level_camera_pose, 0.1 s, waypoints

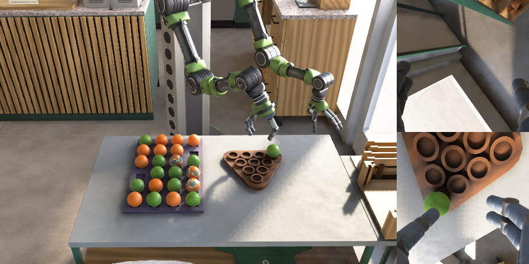R 236 901 1226, 0 100 0, -84 1 55, 61, tips 0 -39 145, 12 38 147, -12 38 146. L 600 1077 1506, 35 82 -44, -51 57 65, 126, tips 0 75 145, 12 -74 147, -12 -74 147. Camera 1781, -1 59 81, 100 1 0
R559725556500600500416501555061t500500500i500500500m500500500 L650769627535582456449557565126t500500500i500500500m500500500

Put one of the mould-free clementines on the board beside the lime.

R542723561500600500421501561061 L650769626535583455449556565126
